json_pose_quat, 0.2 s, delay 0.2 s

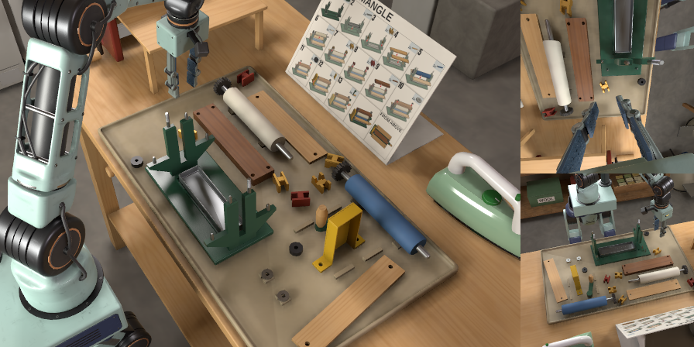R 453 292 200, -3 13 -99, -98 -22 0, 42. Base. Camera -9 -695 1112, 37 55 -75, 83 -56 0
{"arm": {"position": [0.453, 0.292, 0.200], "rotation": [0.039, -0.779, 0.623, 0.052], "gripper": 0.042}, "base": [0.000, 0.000, 0.000]}

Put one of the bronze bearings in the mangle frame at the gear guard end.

{"arm": {"position": [0.455, 0.305, 0.109], "rotation": [0.042, -0.802, 0.594, 0.053]}}
